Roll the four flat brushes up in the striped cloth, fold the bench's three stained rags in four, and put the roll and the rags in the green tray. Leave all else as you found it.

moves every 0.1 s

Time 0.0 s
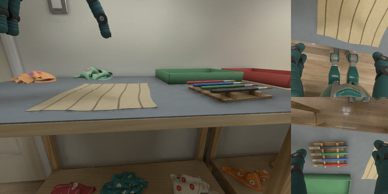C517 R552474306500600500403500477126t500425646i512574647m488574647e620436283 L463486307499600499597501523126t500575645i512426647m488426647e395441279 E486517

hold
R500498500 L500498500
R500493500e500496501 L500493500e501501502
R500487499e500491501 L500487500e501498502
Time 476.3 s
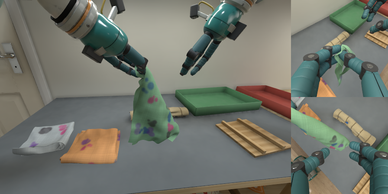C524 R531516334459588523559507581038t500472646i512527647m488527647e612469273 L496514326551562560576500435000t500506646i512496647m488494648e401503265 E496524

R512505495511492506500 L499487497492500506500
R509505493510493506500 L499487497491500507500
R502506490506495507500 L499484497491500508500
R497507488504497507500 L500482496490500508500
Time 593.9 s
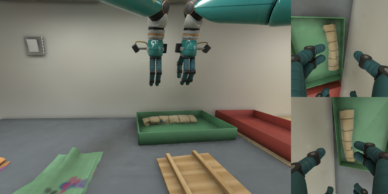C510 R538502378498594533504533406055t500464646i512535647m488536646e579469299 L506502374497594534497466594054t500536645i512465647m488464646e461453298 E500510

R484503486498514504500t500503500i500498500m500498500 L472502483498514504500t500497500i500503500m500502500
R484503484498516504500t500500499 L471503480497516504500t500500501i500500499
R484504483498517504500t500498500i500502500 L470503479497517504500t500502500i500498500
R484505483497517505500t500498500 L469504478497517504500t500502500
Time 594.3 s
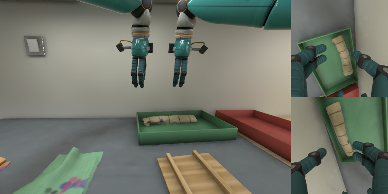C510 R531504371500595531479530407051t500466645i512533647m488534646e578471299 L494504365499595531522470593051t500535646i512467646m488466646e438450300 E500510

R483504484497517505500 L468504479497517504500
R483504484497518505500 L469504479497518504500
R483504483497518505500 L469504479496518505500
R483504483497517505500 L469504479496517505500
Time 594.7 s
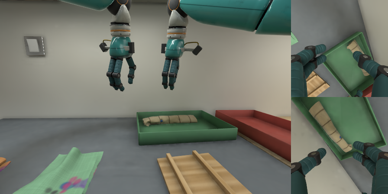C510 R524506363500596527453524415052t500465645i512534647m488534646e576474300 L480506356500596527548476585051t500535645i512466646m488466646e420450297 E500510

R484504483497517504500 L470503479497517504500
R484504483497517504500 L469504479497517504500
R483504483497517505500e495499501 L469504479497517505500
R484504483497518505500e497494501 L469504479497517505500
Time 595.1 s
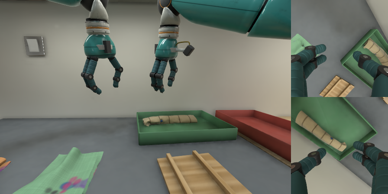C510 R517508356500597523431517430052t500465645i512534647m488534646e573476300 L466508346500597523569483570052t500535645i512466646m488466646e406450292 E500510

R484504483497517504500t500502500i500499500m500499500e497493501 L470504480497517504500t500498500i500501500m500501500
R484506483497517504500t500507499i500494499m500494499e496494501 L472504482498517504500t500492499i500506499m500506499
R483505484498517503500t500502500i500498500m500498500e494496501 L473502485498517503500t500497500i500502500m500502500
R483504484498516503500t500509498i500493499m500493499e493498501 L474502486498516503500t500491498i500507499m500507499
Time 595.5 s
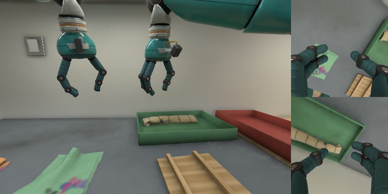C510 R509510349501598520414511450045t500469645i512531646m488531646e571473301 L454509339501598520586489550044t500531645i512470646m488470646e393450284 E500510

R484506483498516503500t500498501i500501501m500502501e493497501 L474503485498516503500t500503501i500498501m500498501
R484504484499516503500e493496501 L474501485499516503500
R484504484499516503500e492497501 L473502485499516503500t500505501
R484506483498516503500e492497501 L473504484498516503500
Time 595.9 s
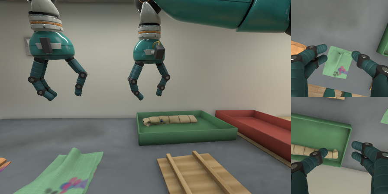C510 R502512341502598518404507472047t500468646i512531647m488532647e568472301 L442511332501598518596494528047t500533646i512468647m488468647e384450276 E500510

R484505484498516503500e491495501 L474502485498516503500
R484505484498516503500 L474502485498516503500
R484504484498516503500 L474502485498516503500
R484505483498516503500 L474502485498516502500
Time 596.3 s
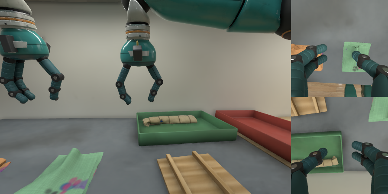C510 R495515334501599515400502496047t500467646i512531647m488532647e564472301 L431512325501599515600498503048t500533645i512468647m488468647e376450266 E500510

R484505483498517502500e490496501 L473503485499516502500
R484505484498517502500e490492501 L474503485499516503500
R484505484499516503500 L474502485498516503500
R484505484499516503500 L474502484498516503500
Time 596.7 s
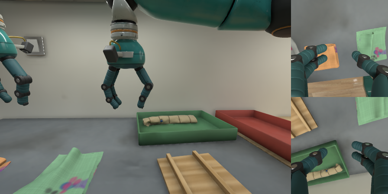C510 R488517327501599513402499521047t500467646i512531647m488532647e559471302 L419513318501599512598501479048t500533645i512468647m488468647e370450256 E500510

R484505484498516503500 L473503485499517503500
R484504483498516503500 L473502485499517503500
R484506483499516503500t500503499i500498499m500498499 L475502486498516503500t500499500i500501500m500501500
R484508485499517502500t500506499i500495499m500495499 L480502488499517503500
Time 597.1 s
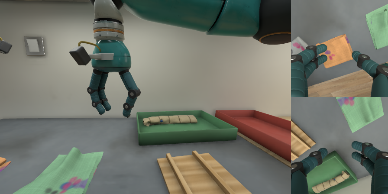C510 R481519320500599511411495545045t500469645i512531647m488531647e554474302 L408514312500599510589504455047t500533645i512468647m488468647e366449246 E500510

R485510486499518502500t500502500i500498500m500498500 L482502490500517503500
R486511485500518502500t500499500 L483501491500517502500
R486510485500517502500i500501500 L483501491499518502500
R485510485500517502500i500501500 L483501491500518502500
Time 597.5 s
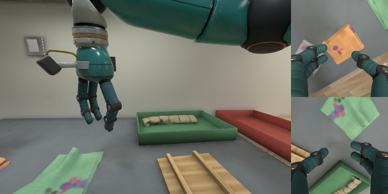C510 R474524313500600510426494567043t500469645i512529647m488530647e548478301 L401514308500599510574507433046t500532645i512469647m488469647e364448238 E500510

R485510486500518503500 L483501491500517502500
R485510485500518503500 L483501490500517503500
R485510485500517502500e487505497 L483502490500518503500
R485510485500517502500 L483502491499518502500
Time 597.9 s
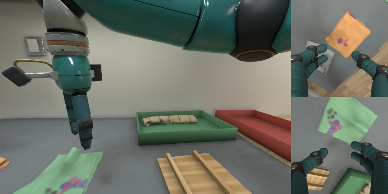C510 R467528307500599510447491584044t500469645i512530647m488530647e542481299 L393515304500599510553509416046t500532645i512469647m488469647e363447231 E500510

R486509485500517502500 L483501491499517502500
R486510485500517502500 L483501490500517502500
R485510486500518502500 L483501490500518502500
R485510486500518502500 L483501491500518502500
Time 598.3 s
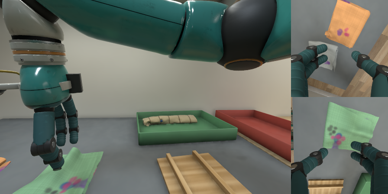C510 R461532300500599510471490595044t500469645i512530647m488530647e536485297 L386515300500599510528510405046t500532645i512469647m488469647e363445224 E500510

R485510485500517502500 L483501491500518502500
R486510485500517503500 L483502491500517503500e500501487
R489508488500514502500 L487501492500514502500
R494504494500507501500 L494500496
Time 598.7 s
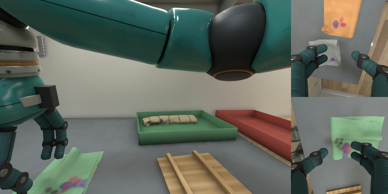C510 R455536295500599510493490599044t500469645i512530647m488530647e530489294 L379515296500599511506511401046t500532645i512469647m488469647e363445218 E500510

hold
hold
hold
E507504
E530517
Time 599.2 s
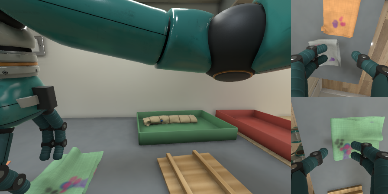C510 R456536295499599510494490599044t500469645i512530647m488530647e530489294 L380516297500599511506511401046t500532645i512469647m488469647e363445219 E500510

E562535
E590551
E602558
E594553
